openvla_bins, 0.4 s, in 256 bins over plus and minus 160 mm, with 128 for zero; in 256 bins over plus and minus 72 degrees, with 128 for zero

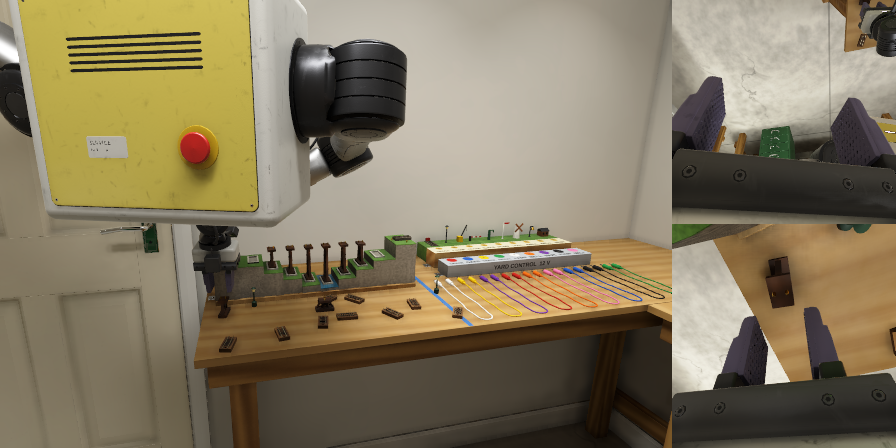R -272 142 937, 0 93 38, 100 -2 5, 35. L -555 -365 844, 0 97 24, 99 4 -16, 94. Base. Camera 444, 0 -97 -24

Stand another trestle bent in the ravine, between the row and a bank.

127 151 150 128 128 128 95 128 128 128 128 128 128 255 128 128 128
